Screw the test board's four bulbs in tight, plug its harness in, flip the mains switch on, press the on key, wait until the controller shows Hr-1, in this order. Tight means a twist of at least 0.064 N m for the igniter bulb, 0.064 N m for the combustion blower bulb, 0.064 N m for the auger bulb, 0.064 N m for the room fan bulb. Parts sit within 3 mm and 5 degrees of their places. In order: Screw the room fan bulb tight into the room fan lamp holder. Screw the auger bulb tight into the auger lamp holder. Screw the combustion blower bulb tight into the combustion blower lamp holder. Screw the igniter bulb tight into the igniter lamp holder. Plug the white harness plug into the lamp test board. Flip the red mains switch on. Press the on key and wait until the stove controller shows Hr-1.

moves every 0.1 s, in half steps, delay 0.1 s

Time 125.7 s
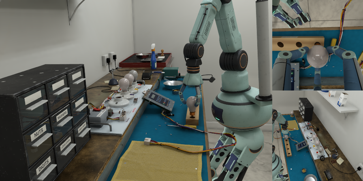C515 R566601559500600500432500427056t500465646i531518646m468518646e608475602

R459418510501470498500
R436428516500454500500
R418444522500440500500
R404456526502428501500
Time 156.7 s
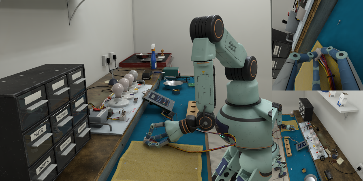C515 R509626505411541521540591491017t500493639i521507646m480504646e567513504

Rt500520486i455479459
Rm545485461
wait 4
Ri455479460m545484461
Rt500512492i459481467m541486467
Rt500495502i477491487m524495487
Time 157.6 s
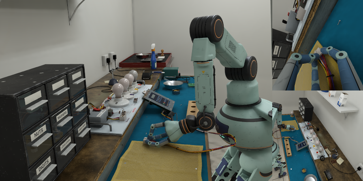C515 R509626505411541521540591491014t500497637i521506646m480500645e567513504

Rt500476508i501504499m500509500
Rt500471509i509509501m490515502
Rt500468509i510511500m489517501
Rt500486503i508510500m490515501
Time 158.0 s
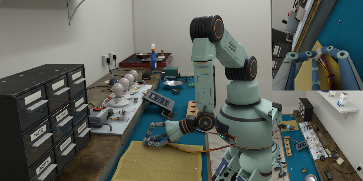C515 R509626505411541521540591491037t500474645i525511646m476509646e567513504

Rt500497500i503505500m497507500
Ri499502501m500503501
Rt500502500
Ri498499500
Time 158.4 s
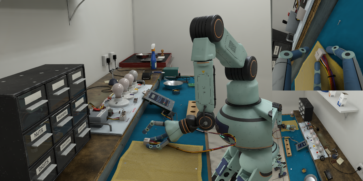C515 R509625505411541521540591490052t500467647i529517647m470516647e567513504

Rm501503500
hold
Rm501503500
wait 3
Rm501504500
hold
Rm502504500
hold
hold
R498498499
R496496501
R496500501502498501500
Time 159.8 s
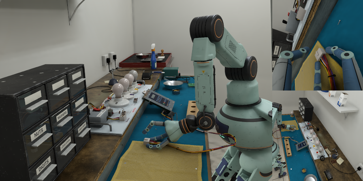C515 R509625505411541521540591490050t500467647i528517647m472517646e567513505

R496504501
hold
Rm500502501
R498502499m499502501
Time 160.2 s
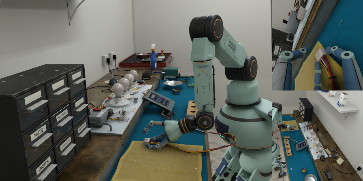C515 R508625505411541520540591491050t500467647i528517647m473516647e566513505

hold
Rt500506500i495497500m505498500
Rt500512500i490494500m510494500
R498504499t500513500i490494500m511494500
Rt500513500i490494500m511493500
Rt500505498i492496497m508496497
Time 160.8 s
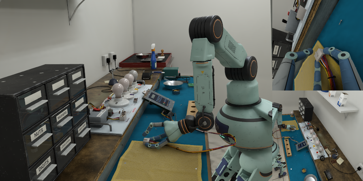C515 R508626505411541520540591491032t500479647i523512648m478512648e566514505

Rt500517492i475487487m525487486
Rt500528482i459479470m540479469
Rt500533476i452476457m547477456
Rt500529478m547479457
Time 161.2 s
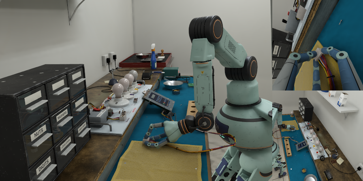C515 R508626505411541520540591491020t500490643i521508647m480506646e566514505

hold
Rt500526480
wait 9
R500486500
R500470500
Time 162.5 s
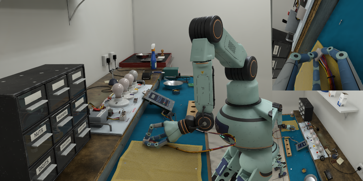C515 R508626505411541520540591491019t500492642i521508647m480506646e566514505

R499446504499500496500
R493426508497500489500
R479416519494500473500
R468420530492500458500
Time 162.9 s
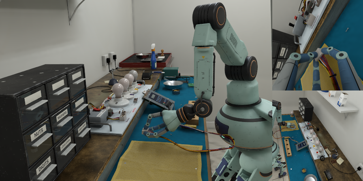C515 R506611507416550519549587489018t500492641i521508647m480506646e573496518

R462432534491500449500t500525481
R462444534489498448500
R464460527489498455500
R471474520491498462500
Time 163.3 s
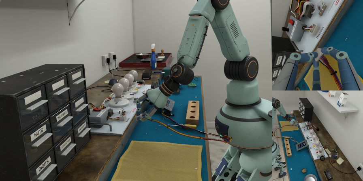C515 R499599514438577513575563483018t500492641i521508647m480506646e581482538

R473480519493498462500
R473484521493496462500
R472488523491496462500
R469492524490498459500
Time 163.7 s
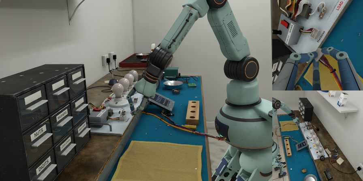C515 R494596518457590508588544482018t500492641i520509647m480506646e580482542

R467494525488498452500
R463494526485496447500
R458496527486494445500
R458498529485496447500
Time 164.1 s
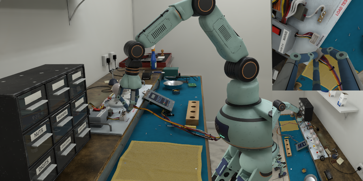C515 R487594523490600498598509480018t500492641i520509647m480506646e569488545

R462498528486498452500t500524482
R467498525490498459500
R478500518493498470500
R486500510495498482500
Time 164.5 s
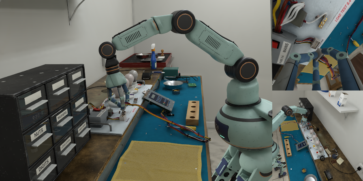C515 R480594529523597490595475483018t500492641i520509647m479505646e550506548

R494498505
R499498502499500497500
Ri456473458m549482457
hold
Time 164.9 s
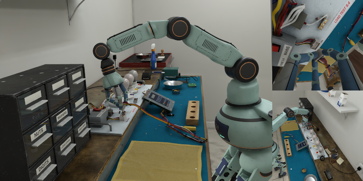C515 R479594530528595488594470484019t500492641i516514646m477500646e545513549

Rt500524483i461468458m551488457
Rt500515489i467472463m534497472
Rt500509496i477477474m527498480
R500502500t500480513i512497506m494516510
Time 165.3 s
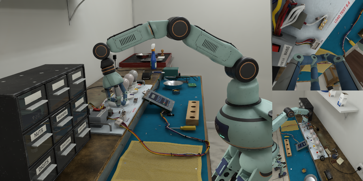C515 R479594530529595488594470484002t500504633i501511640m495490637e545513549

Rt500490508i498487498m508508501
Rt500483511i509498505m494514507
Rt500487508i506500503m497512504
Ri506500502
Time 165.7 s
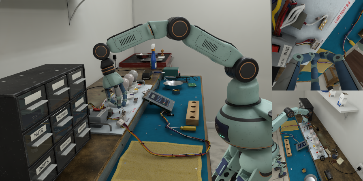C515 R479594530529595488594470484006t500492644i509509646m487500646e545513549

Ri504499501m500507501
Rt500498501
hold
hold
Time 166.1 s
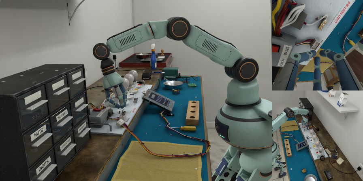C515 R479594530529595488594470484012t500486646i512508646m487507647e545513549

R500494500503500505500t500495500i504502500m496503499
R503488497507500513500t500483500i515508500m486508500
R507484490511502524500t500480500i517510500m483510500
R512482483518506537500
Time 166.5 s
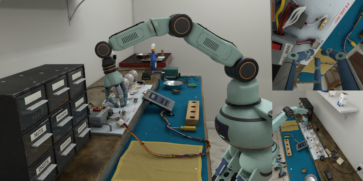C515 R479593529522597491596476483030t500476646i519511646m481511646e547510549

R517484474524510545500
R521488467525512548500
R521494465526512550500
R521496465524512550500i501500500
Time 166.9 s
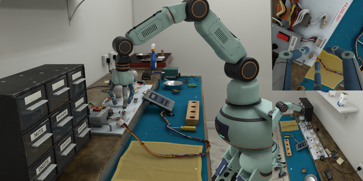C515 R482590523486598510595517474053t500465646i530518646m470517647e566491543

R520500462523512553500
R520504462521512553500
R521508460521512555500
R518510464519512554500
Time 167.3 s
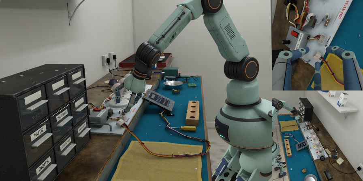C515 R486590516456586526582550472054t500465646i530517646m470517647e574486538

R518514462518510556500
R516516461516508555500
R515516465514506550500
R514514469513506546500
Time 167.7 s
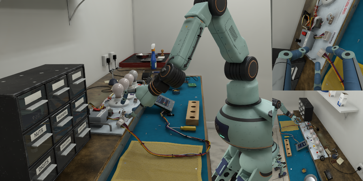C515 R490593508427555541550583477054t500465646i530517646m470517647e575492523

R509510478508504534500
R505506485505502523500
hold
R500502500
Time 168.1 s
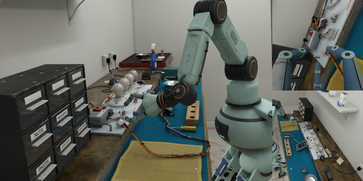C515 R491594505420539545534592481054t500465646i530517646m470517647e573498516

hold
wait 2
R495500503t500502499i496498499m504498499
R485502508t500509497i488493496m512493496
R471506514t500504499i494497498m506497498
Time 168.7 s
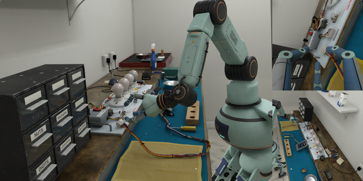C515 R490594505420539545534592481051t500466646i529517646m472516646e572498516

R459512518500502500500t500510498i487493496m513493496
R459522518t500496502i506503502m494504502
R468530515i507504503
R482536509
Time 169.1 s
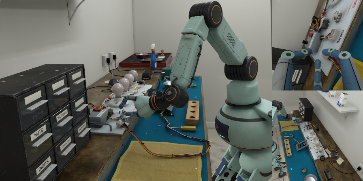C515 R483597509420539546534592480032t500474644i519511643m481511644e568501517

R493536502
R500530500
R500520500
R500510500
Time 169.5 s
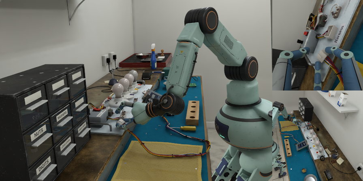C515 R480604510420539546534592481049t500467646i528516647m472517646e564506515

hold
hold
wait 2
R502502501t500511500i489494500m509494500
R502502501500498500500
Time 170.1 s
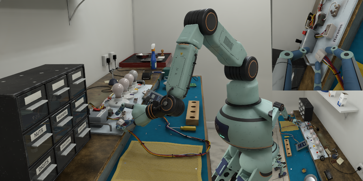C515 R481605510420539546534592480046t500469647i527516647m473516646e563507515

Rt500512500i489494500m510494500
Ri498499499m501500500
Rt500502498i493497496m506498497
Rt500505496i486493492m513494493
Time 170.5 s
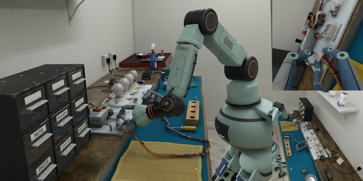C515 R481606510420539545534592481031t500481646i522511647m476512647e563507515

Rt500510494i479489489m521489490
Rt500510495i479490489m521490490
Rt500506497i479493490
Rm521494491
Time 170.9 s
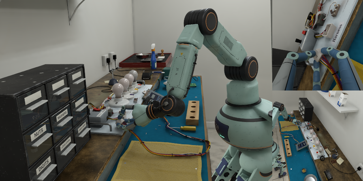C515 R481606510420539545534592481024t500486642i521507645m478508645e563507515

Ri479494490
Rt500504498
hold
Ri478495490m521495490
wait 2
R505496497
R513490493499500497500
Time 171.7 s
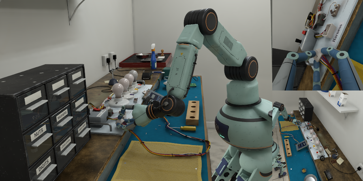C515 R481605509420539545534592481024t500486642i521507645m478508645e564507515

R526486489495498494500m522496491
R540488485492498491500i478495490
R550498480492498487500m522496490
R557512478491496482500t500503499i477496489
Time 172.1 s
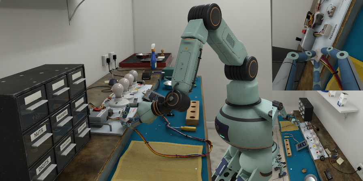C515 R487603507421545543539589478024t500486642i521507645m478509645e567503516

R555524477491496481500
R550534480490496478500
R541544483490494478500
R531548489492494479500m523496490
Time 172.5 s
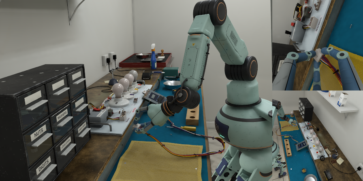C515 R500611501428560535554580473024t500486642i521508645m478509645e572498515

R523550493491496481500
R516548495493498483500
R511542497493498487500i476496489
R505532497496498492500t500502499
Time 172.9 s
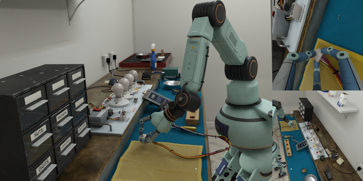C515 R504620500435569531563572470024t500486642i521508645m478509645e571500515

R503524499497500495500
R502518501497500495500
R500508500
R500502500
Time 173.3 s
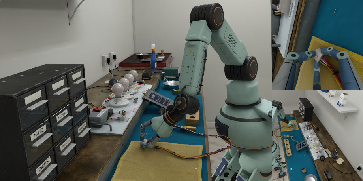C515 R505625500437572529566569469024t500486642i521508646m478509645e569503514

R500500500
Rt500501500m523497490
hold
hold
Ri488497495m511497495
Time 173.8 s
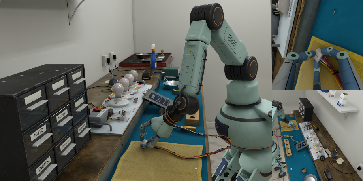C515 R505625500437572529566569469024t500485643i521508646m478509645e569503514

Rt500500499i499500500m501500500
Rt500498500i502501500m498501500
Rt500496500i503502500m497502500
Rt500488502i507506500m493506500
Rt500487502i507507500m493507500
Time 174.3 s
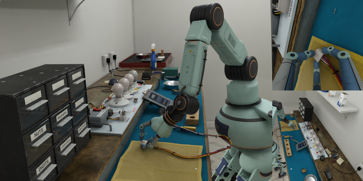C515 R505625500437572529566569469034t500481643i524510646m474511646e569503514

Rt500488503i505506501m496505501
Rt500493502m500502501
Rt500496501
Rt500498501i500501500
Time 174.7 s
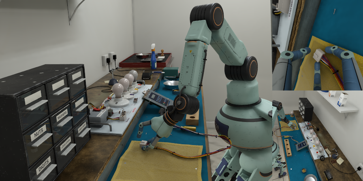C515 R505625500437572529566569469050t500468646i529516647m471516647e569503514

R500498500
R500496500
R500498500503500505500
R503500499506498514500
R503500497511496524500
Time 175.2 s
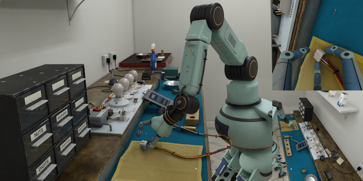C515 R505625500436571529565570470050t500468647i529516647m471516647e569503514

R505502497515494534500
R505502497515492538500
R503502497514494536500
R503500499511496526500
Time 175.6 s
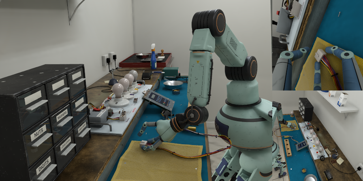C515 R505625500421552533548585480050t500468647i529516647m471516647e569510506

hold
R500500500501500504500
hold
hold
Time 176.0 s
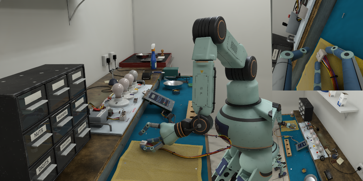C515 R505624499415541533538591485050t500468647i529516647m471516647e569515501

hold
R500504500500496500500t500512500i490494500m511494500
R498506499500492500500
R498506499t500513500i489494500m511494500
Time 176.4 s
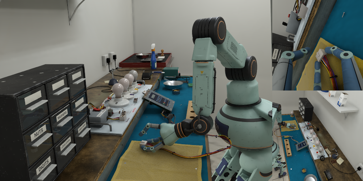C515 R505625499414541532538591485040t500473647i525514647m475514647e568515501

R497504501t500504499i496499499m504499499
Rt500511495i484492493m516492492
Rt500523487i468483480m533483479
R500500500t500532478i456477463m544477462
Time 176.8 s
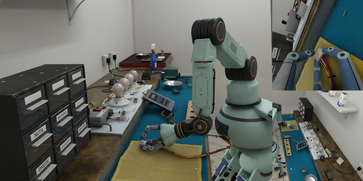C515 R505625499414541531538591486025t500486644i522509647m479508647e568516502

Rt500526481i454479460m546480460
hold
hold
Rt500519486
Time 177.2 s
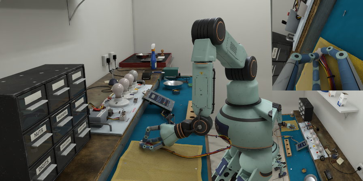C515 R505626499414541531538591486015t500496639i521507646m480504645e568516502

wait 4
Rt500510493i473488484m527489484
Rt500499500i499500500m501500500
Rt500498500i502501500m498501500
Rt500496501i503502500m497502500
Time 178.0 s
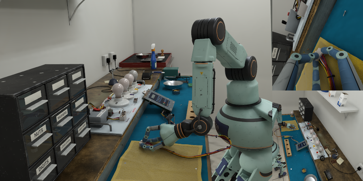C515 R505626499414541531538591486018t500495639i522507647m479504646e568516502

Rt500484504i507506500m493507500
Rt500475506i509510499m491510499
Rt500479505i505507500m494510500
Rt500488503i501504500m498506500
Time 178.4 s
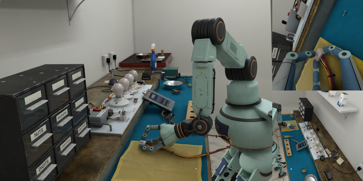C515 R505625499414541531538591486037t500481643i528512647m473510646e568516502

Rt500495502i500503501
Ri499504501m501502501
Rt500498501
hold
Ri499504500m501502500
hold
Ri500504500
Ri500505500m501502500
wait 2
Rm501502500
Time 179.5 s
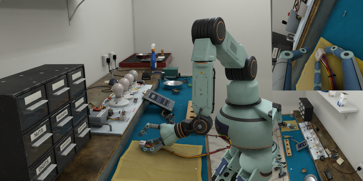C515 R505625499414541531538591486050t500467647i529516646m471516647e568515502

hold
Ri500505500
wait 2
R498500499500498500500
R498498499
R496500501500496500500
R496504501500496500500
R496506501
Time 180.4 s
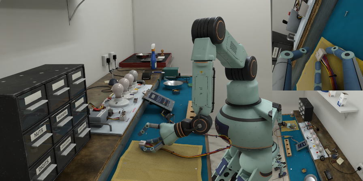C515 R504625499414541529539591487051t500467647i529518646m472518647e568515502

hold
R498504499
Ri500503501m500501500
Rt500506500i496499501m505497500
Rt500512500i490494500m510493500
Rt500512500i490494500
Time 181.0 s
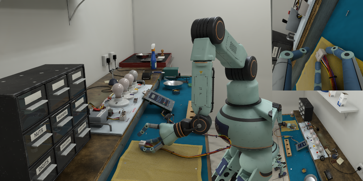C515 R504625499413541529539591487049t500468647i528517647m473517647e567515503

Rt500512500i489493500m511493500
R500502500t500503499i495498498m505498498
Rt500509496i484492493m516493493
Rt500516492i474487486m526487486
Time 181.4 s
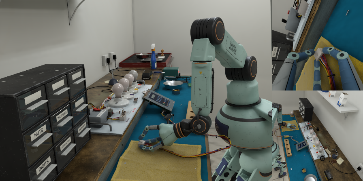C515 R504626499413541528539591487029t500482646i523511648m478510648e567516502

Rt500520489i468485481m532485481
Rt500515492i469487482
Rt500513493
Rm530488482
